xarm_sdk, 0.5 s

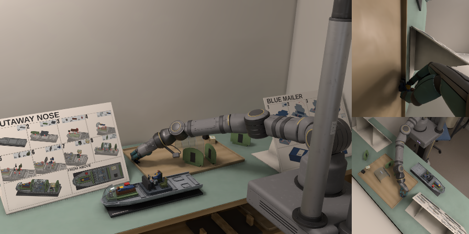R 646 378 22, 67 23 -70, -23 97 10, 4, tips 13 28 104, 13 52 106, 5 36 62. Base. Camera -670 864 710, 84 -42 -34, -44 -90 2
arm.set_servo_cartesian([645.5, 378.2, 22.2, 172.1, 44.7, -172.4])
arm.set_gripper_position(37)
arm.move_thumb(13.0, 27.9, 104.1)
arm.move_index(13.0, 51.6, 105.5)
arm.move_middle(5.3, 36.5, 62.0)
base.move(0.0, 0.0, 0.0)

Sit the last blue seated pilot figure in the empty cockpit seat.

arm.set_servo_cartesian([639.6, 379.1, 45.5, 171.7, 46.0, -175.1])
arm.set_gripper_position(0)
arm.move_thumb(13.0, 31.1, 103.0)
arm.move_index(13.6, 46.1, 103.7)
arm.move_middle(5.3, 36.6, 56.4)
base.move(0.0, 0.1, 0.0)
